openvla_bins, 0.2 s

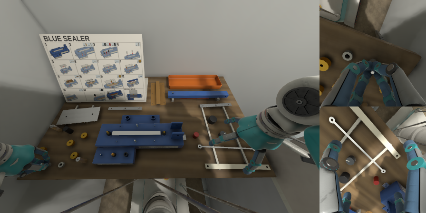R 233 112 325, 1 57 82, -100 1 1, 126, tips 0 -73 123, 72 0 123, 0 72 123, -72 0 123. L -413 204 375, -1 59 81, -41 74 -54, 1, tips 0 7 123, 7 0 123, 0 -8 124, -8 0 123. Base. Head 0 55. Camera 452, 0 -57 -82

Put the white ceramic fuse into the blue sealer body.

128 128 128 128 128 128 255 128 128 128 128 128 128 128 128 128 128 128 128 128 118 115 128 128 128 1 128 128 128 128 128 128 128 128 128 128 128 128 128 128 128 128 128
